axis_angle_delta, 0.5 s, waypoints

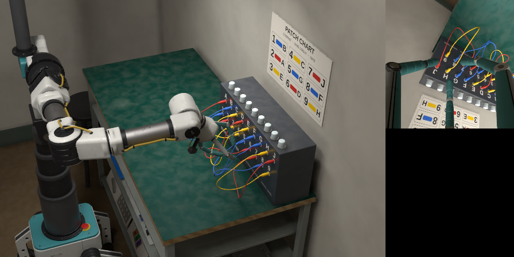R 554 -565 292, 58 10 -80, -7 99 7, 51, tips 0 -32 199, 27 16 199, -28 16 200. Base. Camera -80 -1931 1489, 28 76 -59, 94 -35 0

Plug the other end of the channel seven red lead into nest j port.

position: -4.7 0.3 2.2; rotation: -0.67 -0.62 -0.41 6.3; gripper: 5.0; thumb: 0.0 -0.1 0.0; index: 0.0 0.0 0.0; middle: 0.0 0.0 0.0
base: 0.0 0.0 0.0
